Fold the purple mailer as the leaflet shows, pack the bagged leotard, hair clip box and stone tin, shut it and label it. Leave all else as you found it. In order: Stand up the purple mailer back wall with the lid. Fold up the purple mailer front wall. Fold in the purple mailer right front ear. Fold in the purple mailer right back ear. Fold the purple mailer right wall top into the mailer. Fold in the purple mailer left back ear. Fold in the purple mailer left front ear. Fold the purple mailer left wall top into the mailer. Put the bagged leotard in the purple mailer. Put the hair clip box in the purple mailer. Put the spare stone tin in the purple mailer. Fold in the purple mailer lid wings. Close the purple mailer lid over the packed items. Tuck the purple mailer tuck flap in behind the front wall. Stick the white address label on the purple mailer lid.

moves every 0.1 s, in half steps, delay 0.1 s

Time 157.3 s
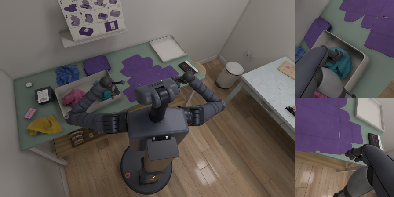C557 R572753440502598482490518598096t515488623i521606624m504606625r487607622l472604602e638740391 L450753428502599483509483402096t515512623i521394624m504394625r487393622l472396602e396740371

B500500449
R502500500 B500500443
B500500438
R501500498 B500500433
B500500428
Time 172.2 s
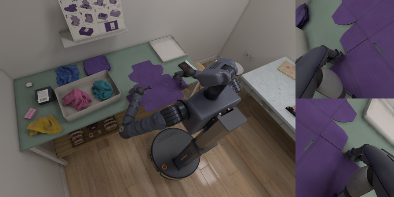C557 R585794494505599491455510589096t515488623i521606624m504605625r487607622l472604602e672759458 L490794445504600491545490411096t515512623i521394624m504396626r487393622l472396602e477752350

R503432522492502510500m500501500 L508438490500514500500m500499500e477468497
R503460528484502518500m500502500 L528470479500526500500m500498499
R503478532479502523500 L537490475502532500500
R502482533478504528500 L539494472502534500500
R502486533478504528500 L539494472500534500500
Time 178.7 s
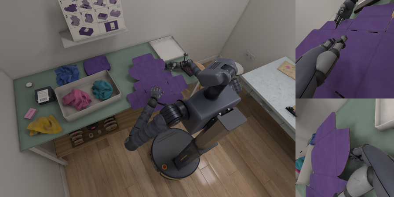C557 R558783517424508435441534573096t515488623i521606624m504606625r487607622l472604602e645766459 L533791439507596527478528407031t558397575i527357597m505346602r482356599l460377586e488759332

L508530515500486500500t499499500r500498498
L511556528500476500500m500500499
Ri499500500 L510558524500480500500
L505546513500490500500t501500500m500500499r500499498
L501536504m500500501
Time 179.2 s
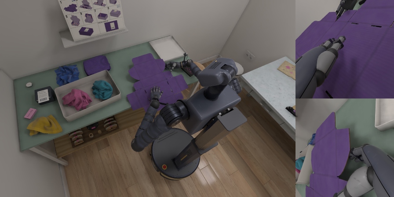C557 R558783517424508435441534573096t515488623i521606624m504606625r487607622l472604602e645766459 L535802444503596528491528404030t556396575i527356597m505346601r482354597l460377585e500769333

L500532500t501500500m500500501r500501500
L502532500r500501501
Ri501500500 L502534500m500503503
L500534500m500504504r500501502
R497498497500500502500 L500534498t498499500m501505505r500501502
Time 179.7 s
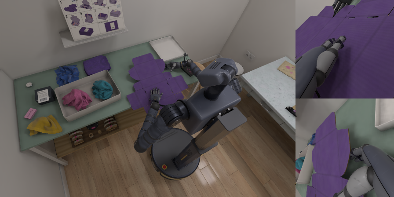C557 R558783516424508435441534573096t515488623i520606624m504606625r487607622l472604602e645766459 L535810445503596529491530405031t557397574i527356597m504345600r482354596l460377585e503770332

R489490478505492511500i502500500 L499528496m501502501
R482480457508482519500 Lm501506505r501501501
R486476448512472518500 Lt501500500m502503501r501500500
R498476449512466509500e499492513 Li501502502m503504503
R511472452513464501500 Lt499500500m503503502r501502502
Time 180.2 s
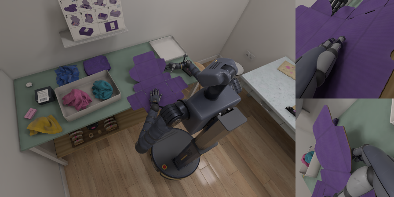C557 R556779508434505425428523565096t515488623i521606624m504606625r487607622l472604602e643767458 L535813445503595531491531405032t556396574i526355595m503344598r482353595l460377585e504771331

R522472456515464494500i502499500 Li500503503r500502502
R522478462519466492500 Lm502504504r500503503
R519488469521468493500 Lm501504505r500504504
R516494474523470494500 Lt501500500i500503504m501504505r500504504
R514498474523472494500i500501500 Li499502503m501504506r499504504
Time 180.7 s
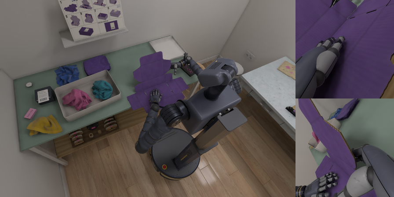C557 R562774497460521411412518544096t515488623i523605625m504606625r487607622l472604602e646762463 L535813444503595531491531405031t555396574i527356595m505345598r483354596l460377585e504771331

R512502474525472494500i499501500 Li499503504r499504504
R511504477528474496500 Lm500505506r499503504
R509506477528476496500i498499501 Li499503504
R509506477528476497500i499497501 Lm500505506r499503504
R508506480529476499500i499496502
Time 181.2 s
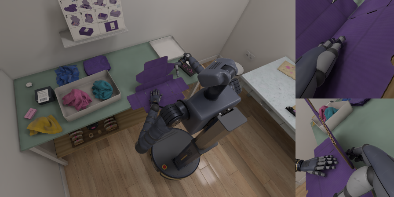C557 R567776491482545413404513526096t515488623i521609623m504606625r487607622l472604602e647760466 L535813445503595531491532406030t556396575i527356597m505346600r483355597l460377585e504771331

R508508480529476501500i499496502 Li499502502m500505506
R508510480529476499500 Lm500505506
R505512478530476497500i499496502 Lm500505507r498503504
R506510480530476497500 Li499503503
R506510482524480498500 Lm500505506r498503503
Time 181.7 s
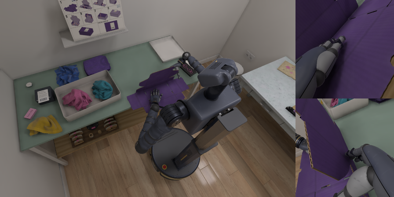C557 R569778486500568427401509508096t515488623i521605624m504606625r487607622l472604602e649759467 L535813444503595532491532406030t556396575i527356597m505345601r482355597l460377585e504771331

R501504498504496499500i500498501 Lm500506506r499503503
R495498514482512500500 Lr499502502
R491492523471522501500 L498512499490498500500i499502502m500509509r499502502
R491492523469524501500 Lm500509509
R492494520469522499500i501498501 Lm500504504
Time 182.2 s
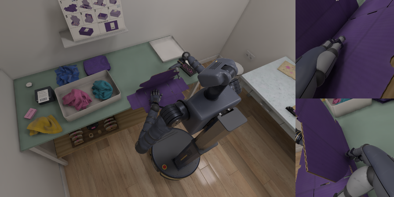C557 R569778487496563422401509512096t515488623i520605624m504606625r487607622l472604602e648759466 L535812445503595532491532406029t556396575i526358598m505347603r482356599l460377585e504771331

R492494520471522499500 Lm499504503
R495496514484514500500 Li500501502m499504502r500501500
hold
Ri501500500 Li500501501m499507505
Li500501501m499506505r501503503
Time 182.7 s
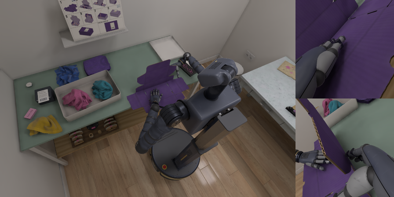C557 R567776490486550414403512523096t515488623i521604625m504606625r487607622l472604602e647760466 L535813445503595531491531405030t556396575i526356597m505346600r482356597l460377585e504771331

R499498502498502499500 Lm499507506
R496496509488510501500 Li500502502m499506506
R492496518476518502500i501501500
R489498521470522503500 Lm499505506
R487496524472524504500i501501500 Lm499506507
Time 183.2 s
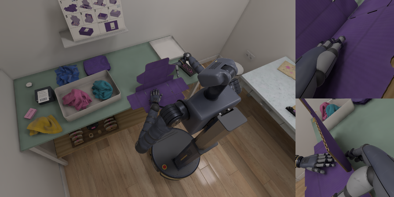C557 R566775492478539411406515530096t515488623i521605624m504606625r487607622l472604602e646761465 L535813445502595531491531405030t556396575i526356596m505346600r482355597l460377585e504771331

R487498524473526506500 Li500502503
R485502524475528506500
R484506526477528506500i500501500 Lm499508509
R480510529479530505500 Li500501502
R477520534481532507500 Li501501501m499508510r501503504
